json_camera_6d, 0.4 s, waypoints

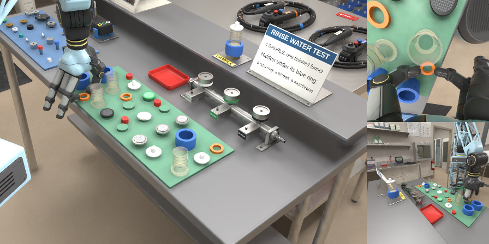R -316 -82 1346, -5 80 60, -62 45 -65, 28, tips 0 -28 158, 30 113 166, 0 24 160, -30 113 166. Camera 1626, 4 -80 -60
{"arm": {"position": [-0.316, -0.082, 1.346], "rotation": [0.787, 0.399, -0.471, -0.616, 0.448, -0.648], "gripper": 0.028, "thumb": [0.000, -0.028, 0.158], "index": [0.030, 0.113, 0.166], "middle": [0.000, 0.024, 0.160], "ring": [-0.030, 0.113, 0.166]}}

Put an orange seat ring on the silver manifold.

{"arm": {"position": [-0.304, -0.126, 1.313], "rotation": [0.787, 0.399, -0.471, -0.616, 0.448, -0.648], "gripper": 0.013, "thumb": [0.000, -0.024, 0.156], "index": [0.030, 0.107, 0.170], "middle": [0.000, 0.019, 0.158], "ring": [-0.030, 0.107, 0.170]}}
